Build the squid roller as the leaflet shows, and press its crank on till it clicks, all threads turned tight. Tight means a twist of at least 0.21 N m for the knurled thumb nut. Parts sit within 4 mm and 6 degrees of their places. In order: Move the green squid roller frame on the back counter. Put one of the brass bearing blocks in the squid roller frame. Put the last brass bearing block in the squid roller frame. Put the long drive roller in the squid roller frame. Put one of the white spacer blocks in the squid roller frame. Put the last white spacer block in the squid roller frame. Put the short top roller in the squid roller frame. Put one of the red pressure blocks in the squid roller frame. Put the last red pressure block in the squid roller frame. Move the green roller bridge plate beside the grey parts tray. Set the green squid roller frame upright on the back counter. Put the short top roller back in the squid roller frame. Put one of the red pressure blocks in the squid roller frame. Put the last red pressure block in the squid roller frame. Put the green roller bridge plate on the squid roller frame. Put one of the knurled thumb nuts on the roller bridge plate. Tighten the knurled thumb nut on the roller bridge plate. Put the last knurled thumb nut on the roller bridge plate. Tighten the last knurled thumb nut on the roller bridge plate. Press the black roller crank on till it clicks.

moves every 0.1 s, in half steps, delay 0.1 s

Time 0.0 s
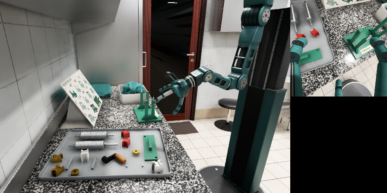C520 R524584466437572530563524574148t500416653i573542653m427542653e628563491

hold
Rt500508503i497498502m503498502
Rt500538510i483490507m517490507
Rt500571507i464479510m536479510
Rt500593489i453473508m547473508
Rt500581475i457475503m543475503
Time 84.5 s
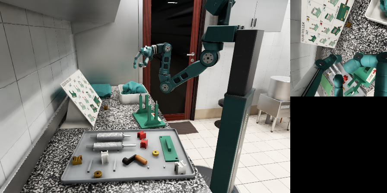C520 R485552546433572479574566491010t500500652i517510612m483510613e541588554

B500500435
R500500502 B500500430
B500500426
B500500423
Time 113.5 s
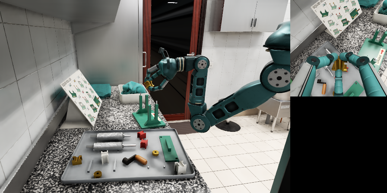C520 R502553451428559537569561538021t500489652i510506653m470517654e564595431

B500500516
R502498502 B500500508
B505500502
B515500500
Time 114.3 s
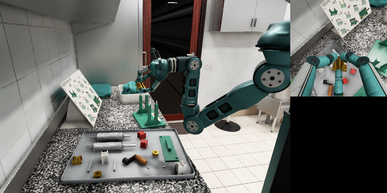C520 R491553445426559533567561542021t500489652i510506653m470517654e554595428

hold
hold
hold
R490504501
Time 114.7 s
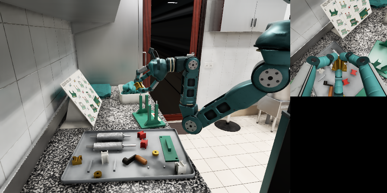C520 R492552445426558533567561542021t500489652i510506653m470517654e553595428

hold
hold
hold
hold
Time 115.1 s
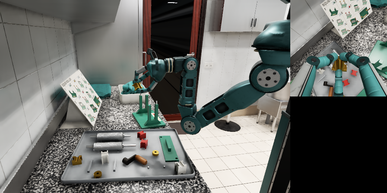C520 R490553445426559533567561542021t500489652i510506653m470517654e553595428

R491502515498502498500
R481504529496504494500
R480506539496506492500
R478506547494506492500
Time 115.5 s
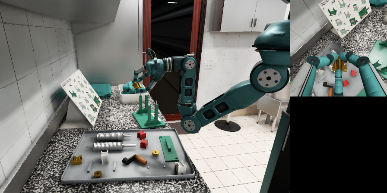C520 R489554448428561533569560540021t500489652i510506653m470517654e553594430

R475508557491508490500
R471510568491510488500
R472516582489510487500
R473518592487512485500
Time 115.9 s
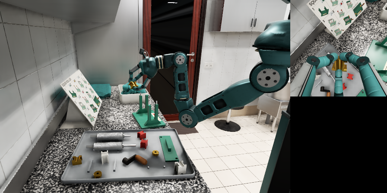C520 R483556461435568533576557532021t500489652i510506653m470517654e551589435

R479520597485514483500
R485522599485514483500
R491526599485514483500
R497528596485516483500
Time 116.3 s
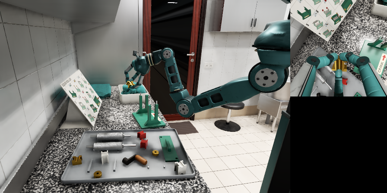C520 R479561481447579531585549519021t500489652i510506653m470517654e550580444

R507530596485516485500
R515532595483516485500
R525534593481516483500
R533534586481516483500
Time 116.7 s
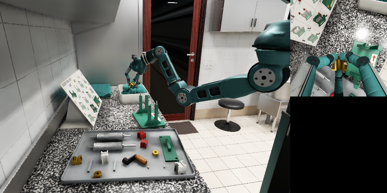C520 R480568502461589525592539503021t500489652i510506653m470517654e551570453

R538534576483514485500
R539532564485514487500
R539526550487512489500
R536520540489510489500
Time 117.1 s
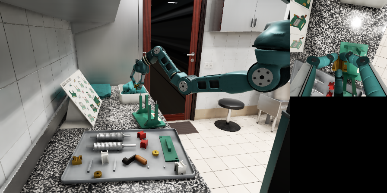C520 R488576519475595516595527488021t500489652i510506653m470517654e554559462

R530516530491508490500
R525514523492506494500
R515508511
R506500504500502498500
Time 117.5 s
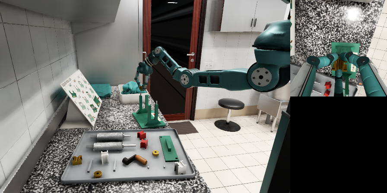C520 R495581526482598510596520480021t500489652i510506653m470517654e557552466

hold
R498498498500500500500
hold
hold
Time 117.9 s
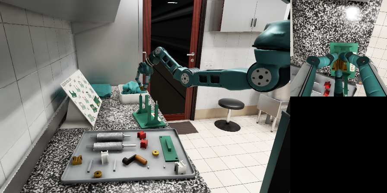C520 R496581526483598509596519479021t500489652i510506653m470517654e557552466

R502510496496500498500
R504524494494500496500
R502532494494500496500
R502532498
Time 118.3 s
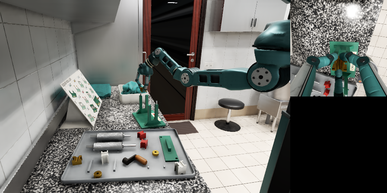C520 R496583526484598507596517479021t500489652i510506653m470517654e557552466

R500526498
R502522500
R500518500
R500520500
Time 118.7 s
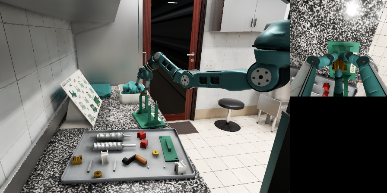C520 R496590525485599505596516479021t500489652i510506653m470517654e557554465

R500526498
R500534498
R500540500
R500542500
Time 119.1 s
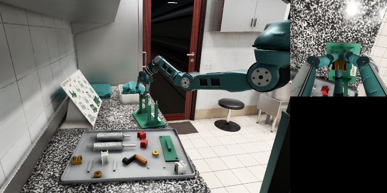C520 R496596525485599505596516479021t500489652i510506653m470517654e558557465

R500544500
R500544500
R500542500
R500538500
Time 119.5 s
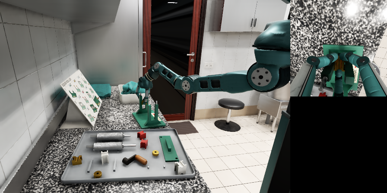C520 R496606525485599505596516479021t500489652i510506653m470517654e558561464

R500530498
R500522498
hold
R500502500
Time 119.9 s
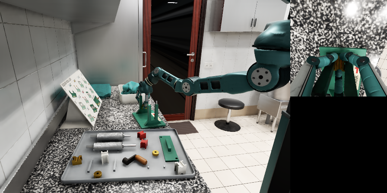C520 R496613525485599505596516479021t500489652i510506653m470517654e559563463

hold
hold
hold
Rt500497500i502501500m492504500
Rt500496500i504502500m486508500
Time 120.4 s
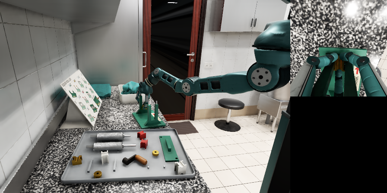C520 R496613525485599505596516479021t500489652i510506653m470517654e559563463

Rt500494500i505503500m485509499
Rt500497500i503502500
Rt500501500i501500500m500500499
Rt500502500i499499500m506497500
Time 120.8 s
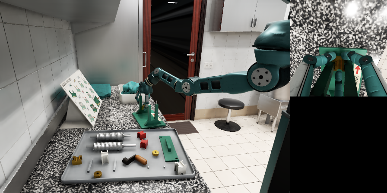C520 R496613525485599506596516479039t500484652i514508653m456525653e559563463

Rm507496500
hold
hold
R502484502
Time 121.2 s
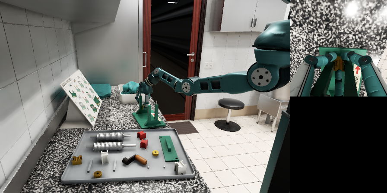C520 R496613525485599505596516479031t500486652i513507653m462522653e559563463

R502466504
R504454506
R504452504
R506448504
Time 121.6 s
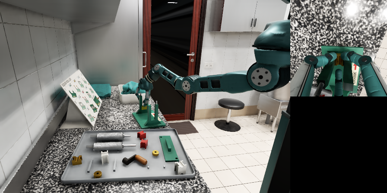C520 R497606526485599506596516479031t500486652i513507653m463522653e559561464

R506446502500498500500
R506440498502496498500
R506434494506492496500
R505426486510486493500
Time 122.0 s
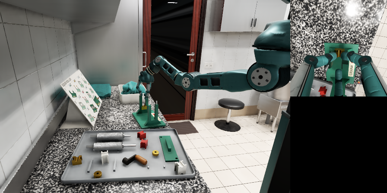C520 R498593526485599507597516481031t500486652i513507653m463522653e558557465

R505418480516482493500
R509414474521478489500
R510418467525474485500
R506426468529470482500
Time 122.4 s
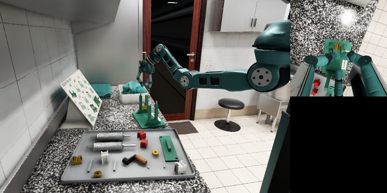C520 R500578523489598516599512494031t500486652i513507653m463521653e556555465

R503440472531468482500
R493458478535466480500
R481474487537462478500
R470486492537460478500
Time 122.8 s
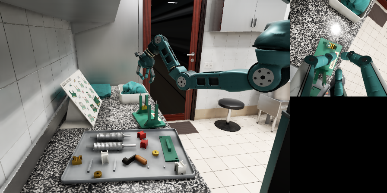C520 R500564517496591541597494523031t500486652i513507653m463521653e551555461

R462490492537458478500
R455492490539456478500
R449490489539454478500
R447490483537454478500
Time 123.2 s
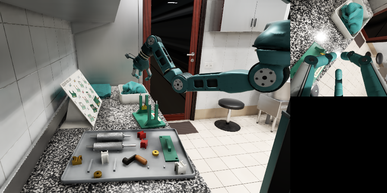C520 R491561516493577564583469547031t500486652i513507653m463521653e545556455

R447492479537454478500
R445492473537454476500
R442490469535454476500
R440490463533452476500
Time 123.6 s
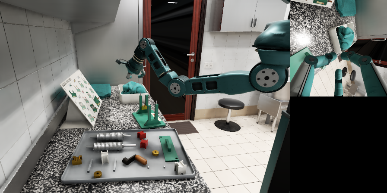C520 R479558511480559578556441559031t500486652i513507653m463521653e539558448

R442492457533452476500
R441494451533452476500
R441496447533452476500
R443498441533450474500
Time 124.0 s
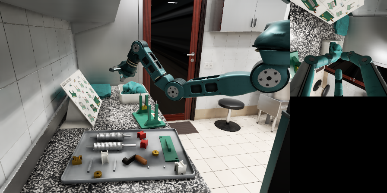C520 R465556502461545580522420556031t500486652i513507653m463521653e534560440

R445500437531450474500
R446504433529450474500
R450508428529450474500
R454512422529450472500
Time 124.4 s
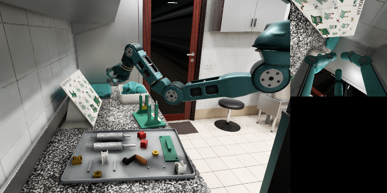C520 R452557488440537571487408537031t500486652i513507653m463521653e531562432

R458514420529450472500
R462516418529450472500
R466518416527452473500
R472520415527452473500
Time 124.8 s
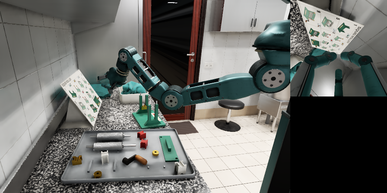C520 R443560470424538553459409507031t500486652i513507653m463521653e528564424

R478524417525454473500
R484522427521458475500
R489520439519464477500
R495518450515472481500
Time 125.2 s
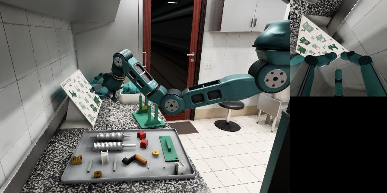C520 R438565452418546534445420476031t500486652i513507653m463521653e526565416

R498514458511478485500
R498510468509482489500
R499510474508486492500
R499506486504492494500
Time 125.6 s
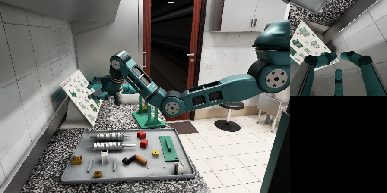C520 R438568444418552525442429460031t500486652i513507653m463521653e526566412

hold
hold
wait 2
R500500500
R500508500e500510500
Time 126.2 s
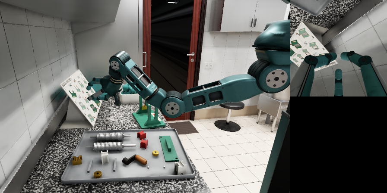C520 R438569442419554523442430458031t500486652i513507653m463521653e525566411

R500522500e500524500
R500536500e500538500
R500546500e502548500
R500556500e504554500
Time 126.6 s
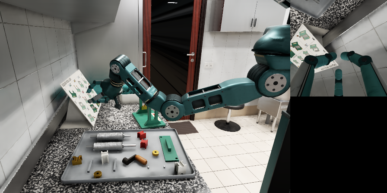C520 R438573442419553523442430458031t500486652i513507653m463521653e525571411

R500556500e504552500
R500546500e502546500
R500544500e500544500
R500542500e500544500
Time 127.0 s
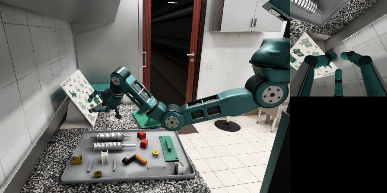C520 R438585442419553523442430458031t500486652i513507653m463521653e526582411

R500542500e500544500
R500538500e500542500
R500532500e498536500
R500516500e500522502
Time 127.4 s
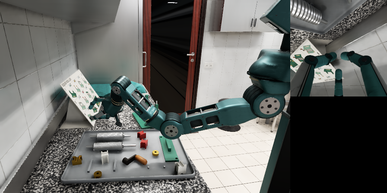C520 R438594442419553523442430458031t500486652i513507653m463521653e526591411

hold
hold
hold
hold
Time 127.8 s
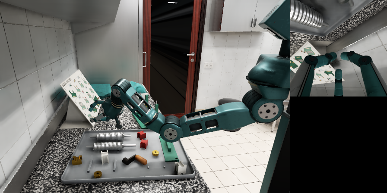C520 R438596442419553523442430458031t500486652i513507653m463521653e525594411

R500502498500498500500
R495504490504494498500
R493504482506488496500
R489506475508482494500
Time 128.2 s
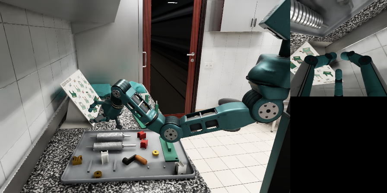C520 R437597441419554522443431455031t500486652i513507653m463521653e525594411

R488508471510478491500
R488510463513474489500
R486510457515468487500
R485514447519462485500
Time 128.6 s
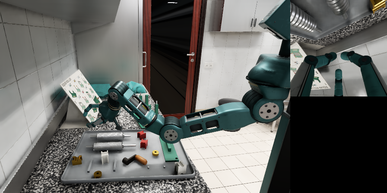C520 R434599434420558512448440440031t500486652i513507653m463521653e525593409

R485518439521456483500
R489522435525452479500
R493522436527450479500
R497522438527450479500
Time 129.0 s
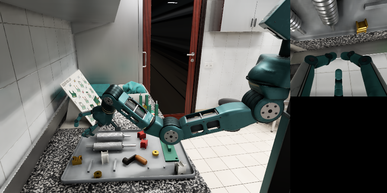C520 R432603420428569496465459416031t500486652i513507653m463521653e523591403

R499522440527452479500
R501520444527452479500
R505520452527456481500
R506516462525462483500
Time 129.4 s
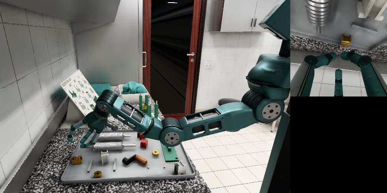C520 R432608407443581488494481402031t500486652i513507653m463521653e522589397

R506514470521468485500
R505510478517474489500
R505510480514478491500
R503508484512484491500
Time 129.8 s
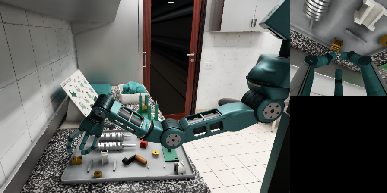C520 R434611401455588489515496401031t500486652i513507653m463521653e522588393

R503504490510488493500
R502502494
hold
R500500500500498500500
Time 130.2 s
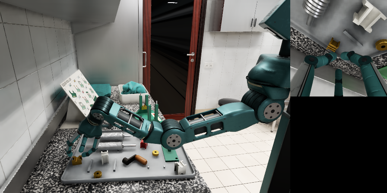C520 R434612399459591491522500403031t500486652i513507653m463521653e522588391

hold
hold
Rt500489500i496498500m509495500
Rt500482500m509495503
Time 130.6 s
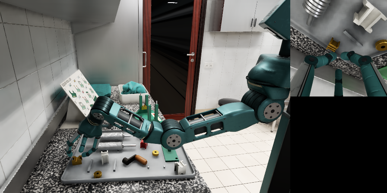C520 R434612399459591491523501403031t500486652i513507653m463521653e522588391

Rt500481500m509495503
Rt500478500m510494502
Rt500484500m513492499
Rt500489500m515491498
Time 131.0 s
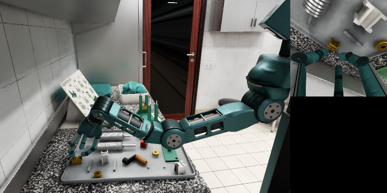C520 R434612399459591491523500403036t500461653i509505653m474515656e522588391

Rm515492497
hold
hold
R494516498
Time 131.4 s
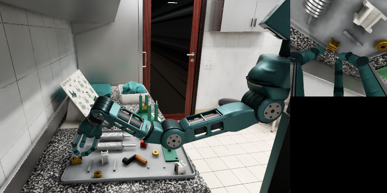C520 R434612399459591491523500403029t500454653i509505653m490506653e522588391

R486532497498502500500
R484538497
R484534499
R486528501
